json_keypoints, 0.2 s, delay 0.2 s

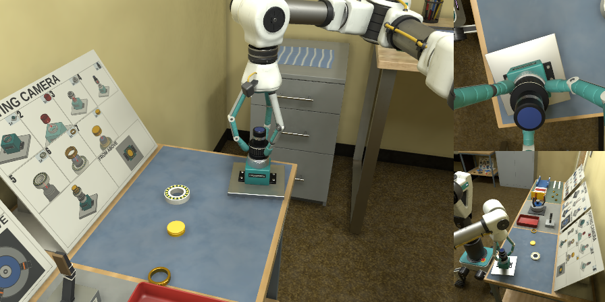R 448 -308 104, 0 0 -100, 77 -63 0, 43, tips 0 -27 200, 24 14 200, -25 13 200. Base. Camera 319 485 582, 21 -82 -52, -97 -25 0
{"arm": {"points": [448.5, -308.3, 223.6, 424.1, -287.9, 103.7, 472.8, -327.8, 103.5], "thumb": [0.0, -27.3, 200.2], "index": [24.3, 14.3, 199.6], "middle": [-25.0, 13.2, 199.7]}, "base": [0.0, 0.0, 0.000]}

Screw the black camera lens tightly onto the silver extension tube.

{"arm": {"points": [448.3, -308.9, 223.3, 434.3, -290.2, 103.4, 462.1, -326.2, 103.1], "thumb": [0.0, -10.7, 195.1], "index": [8.0, 3.9, 193.8], "middle": [-6.8, 4.1, 193.7]}}
